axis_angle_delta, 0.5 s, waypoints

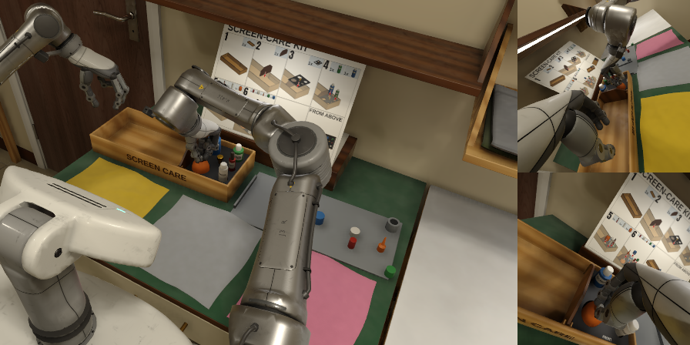R 657 150 88, 0 0 -100, 98 -18 0, 2, tips 17 40 134, 26 57 136, 6 58 134, -11 47 61. L 621 411 190, -1 0 -100, -50 86 0, 35, tips 14 -25 134, 25 -76 135, 7 -76 135, -11 -43 71. Base. Camera -114 -281 800, 72 24 -65, 39 -92 9

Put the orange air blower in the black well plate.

right position: 0.0 0.0 -0.2; rotation: -0.91 0.34 0.25 0.1; gripper: 0.6; thumb: 0.0 -0.2 0.0; index: 0.0 0.3 0.0; middle: 0.0 0.2 0.0; ring: 0.0 0.0 0.0
left position: 0.0 0.0 0.0; gripper: 3.5; thumb: 0.0 0.0 0.0; index: 0.0 0.0 0.0; middle: 0.0 0.0 0.0; ring: 0.0 0.0 0.0
base: 0.0 0.0 0.0
